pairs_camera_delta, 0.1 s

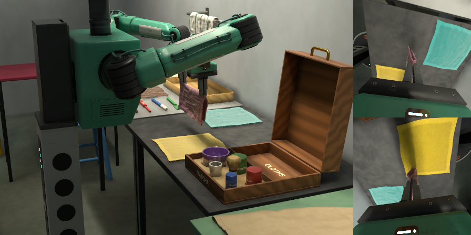R 105 -97 2061, 5 93 35, -94 17 -31, 4. L 28 -156 2251, 8 95 29, 93 -18 31, 4. Base. Camera 732, -1 -95 -30

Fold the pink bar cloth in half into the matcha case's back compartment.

R: position x=+28 y=+8 z=-28 rotation rx=+0.2 ry=+0.4 rz=-1.3 grip=-3 | L: position x=+27 y=+8 z=-29 rotation rx=+0.3 ry=+0.3 rz=-1.1 grip=-3 | base forward=+0 left=+0 turn_left=+0.0
